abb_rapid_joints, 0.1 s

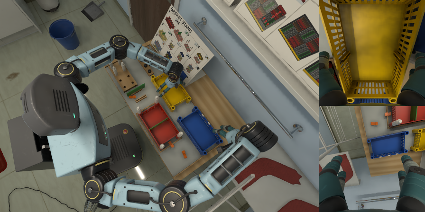R joints 114 33 -93 52 -80 110 111, 574 -287 369, 0 0 -100, 0 100 0, 112, tips 19 -66 131, 19 66 131, -19 66 131, -19 -66 131. L joints 78 27 -90 73 -99 82 55, 551 133 63, 0 1 -100, 99 13 0, 112, tips 18 87 119, 19 -85 120, -19 -86 119, -19 86 119. Torso joints 755. Base. Camera 271 -231 1066, 16 27 -95, 92 -39 4
T_ROB_R: MoveAbsJ [113.9,32.8,-92.5,52.3,-80.3,110.4,110.7], vmax, fine, tool0;
T_ROB_R: g_MoveTo 111.7;
T_ROB_R: Set_thumb [18.6,-65.9,131.1];
T_ROB_R: Set_index [18.6,65.7,131.2];
T_ROB_R: Set_middle [-18.6,65.7,131.2];
T_ROB_R: Set_ring [-18.6,-65.7,131.2];
T_ROB_L: MoveAbsJ [78.2,26.7,-89.8,73.3,-99.0,82.2,54.7], vmax, fine, tool0;
T_ROB_L: g_MoveTo 111.7;
T_ROB_L: Set_thumb [18.2,86.7,119.1];
T_ROB_L: Set_index [18.6,-85.0,119.8];
T_ROB_L: Set_middle [-18.6,-86.3,119.1];
T_ROB_L: Set_ring [-18.6,86.3,119.1];
Set_torso [755.0];
Set_base [0.0,0.0,0.0];

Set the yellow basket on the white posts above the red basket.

T_ROB_L: MoveAbsJ [77.9,26.8,-89.9,73.4,-99.2,81.8,54.7], vmax, fine, tool0;
T_ROB_L: Set_thumb [18.2,86.9,118.0];
T_ROB_L: Set_index [18.6,-87.4,118.3];
T_ROB_L: Set_middle [-18.6,-87.2,118.4];
T_ROB_L: Set_ring [-18.6,87.2,118.4];
Set_base [-0.1,0.0,0.0];
